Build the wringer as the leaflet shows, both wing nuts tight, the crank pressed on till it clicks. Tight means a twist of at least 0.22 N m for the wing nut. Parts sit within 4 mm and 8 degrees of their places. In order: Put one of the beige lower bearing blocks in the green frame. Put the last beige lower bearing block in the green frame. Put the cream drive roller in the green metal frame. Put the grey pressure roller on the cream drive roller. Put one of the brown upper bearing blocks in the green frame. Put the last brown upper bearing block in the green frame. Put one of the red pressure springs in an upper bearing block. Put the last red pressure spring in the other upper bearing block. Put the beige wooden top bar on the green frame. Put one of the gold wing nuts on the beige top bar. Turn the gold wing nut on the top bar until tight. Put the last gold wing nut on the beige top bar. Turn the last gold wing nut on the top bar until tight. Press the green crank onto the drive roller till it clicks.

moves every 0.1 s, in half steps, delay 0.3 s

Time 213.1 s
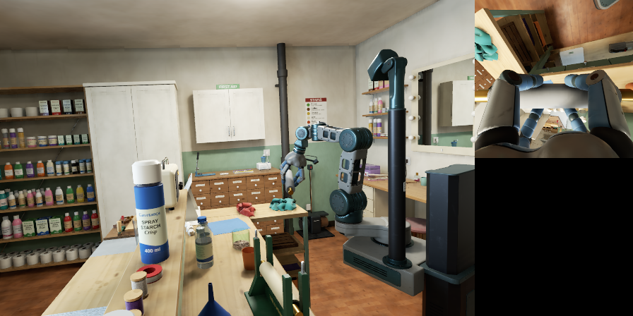C505 R562566595471593524425493434061t500461657i540500657m500540657r459500657e618514520

Ri472498489m499470487r529498488 B483498529
R501496503i472498489m499470487r529498488 B487499520
Ri472498489m499470488r529498489 B492499514
Ri472498489m499470488r529498489 B496499507
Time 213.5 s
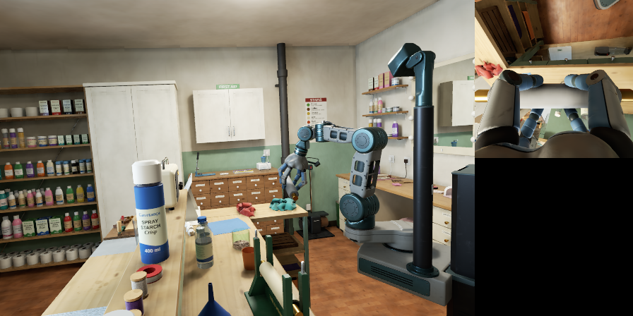C505 R558566571468593519435493424061t500461657i540500657m500540657r459500657e624514504

Ri472498489m499470488r529498489
Ri472498489m499470487r529498488
R502498501i472498489m499470487r529498488
Ri472498489m499470488r529498489
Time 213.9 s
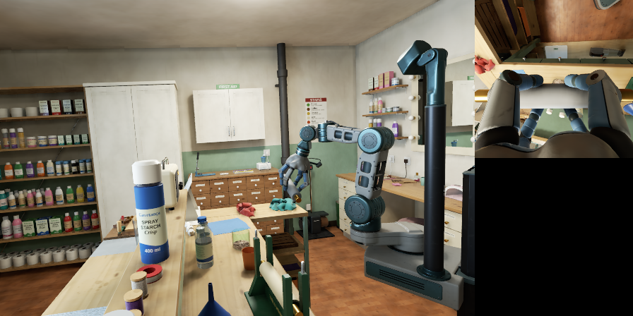C505 R558566563467593518438493422061t500461657i540500657m500540657r459500657e626514499

Ri472498489m499470488r529498489
Ri472498489m499470488r529498489
Ri472498489m499470487r529498488
Ri472498489m499470487r529498488
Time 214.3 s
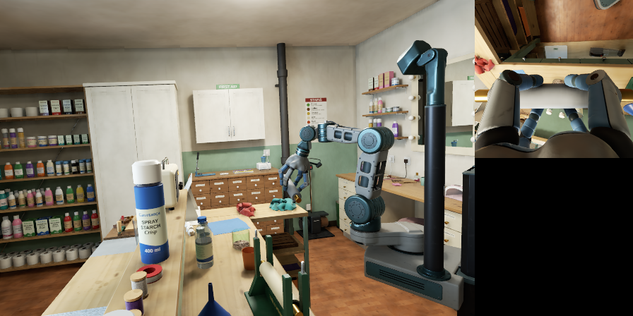C505 R558566563467593518438493422061t500461657i540500657m500540657r459500657e626514499

Ri472498489m499470487r529498488
Ri472498489m499470488r529498489
R501496496t500517495i472498489m499470488r529498489 B500500500
R498498487i472498489m499470487r529498488
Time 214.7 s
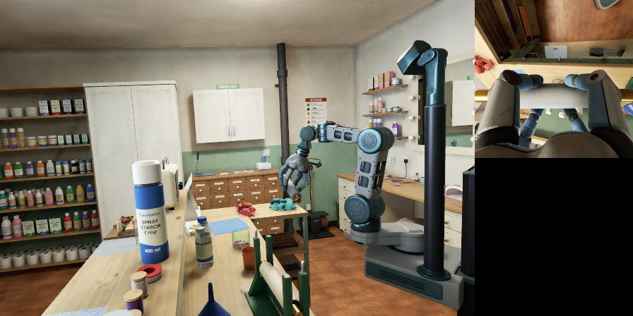C505 R558566563467593518438493422061t500461657i540500657m500540657r459500657e626514499

R493498470498500499500i472498489m499470487r529498488
R484498446499498497500i472498489m499470488r529498489
R479500425497496497500i472498489m499470488r529498489
R475500405495496496500i472498489m499470488r529498489
R471502398496498494500i472498489m499470488r529498489
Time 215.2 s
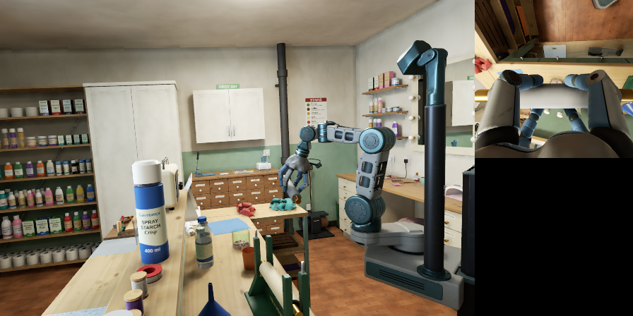C505 R556566559468593517438493422061t500461657i540500657m500540657r459500657e627514498

R470502393496496494500i472498489m499470488r529498489
R472502389495496496500i472498489m499470488r529498489
R473500392495496496500i472498489m499470488r529498489
R473500392i472498489m499470488r529498489
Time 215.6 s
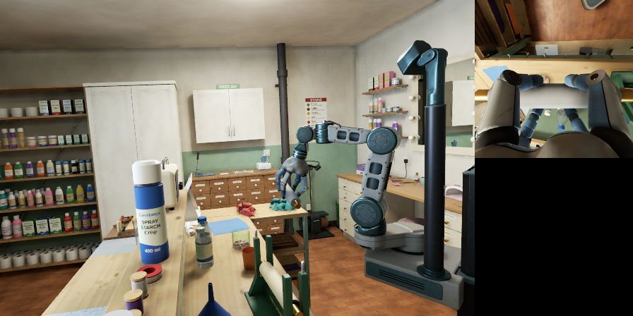C505 R551567539471595514440493420061t500461657i540500657m500540657r459500657e630514492

R471502391497496501500i472497489m499470488r529497489
R473502392498496506500i472497489m499470488r529497489
R475502392496494505500i472497489m499470488r529497489
R473500392494494504500i472497489m499470488r529497489
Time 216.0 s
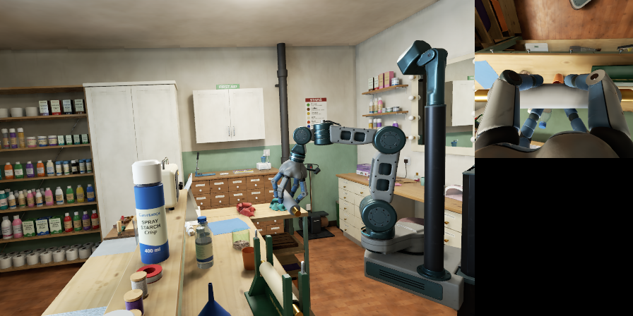C505 R545568516473596510441492419061t500461657i540500657m500540657r459500657e631513488

R470502393493496502500i472497489m499470488r529497489e482498477
R470502393493496502500i472497489m499470488r529497489
R471500391494496500500i472497489m499470488r529497489
R472500394492494499500i472497489m499470488r529497489
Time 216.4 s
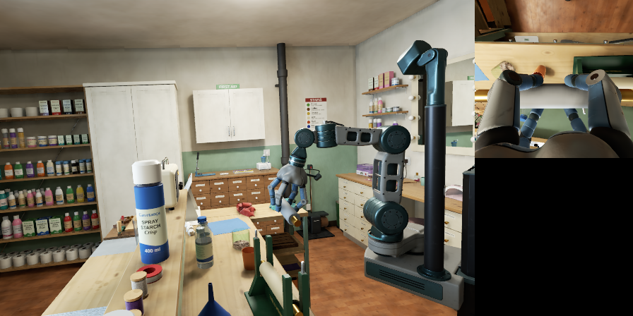C505 R538569493469595507444488418061t500461657i540500657m500540657r459500657e631513484

R472502394492494499500i472497489m499470488r529497489
R472502394492496499500i472497489m499470488r529497489
R470502393494496494500i472497489m499470488r529497489
R470504399493496489500i472497489m499470488r529497489
